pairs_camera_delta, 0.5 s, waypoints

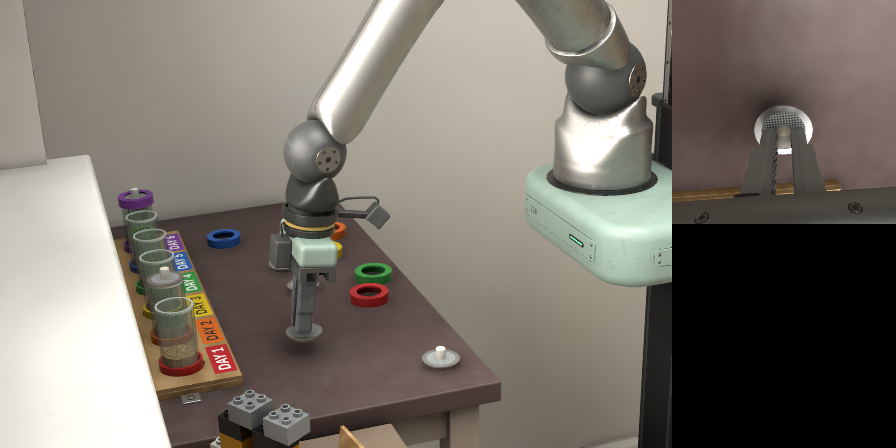R -44 123 1401, -8 94 32, 27 33 -90, 11. Camera 659, -5 -93 -36

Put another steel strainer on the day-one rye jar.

position x=-48 y=-61 z=-37 rotation rx=+0.1 ry=+0.0 rz=-0.1 grip=-3
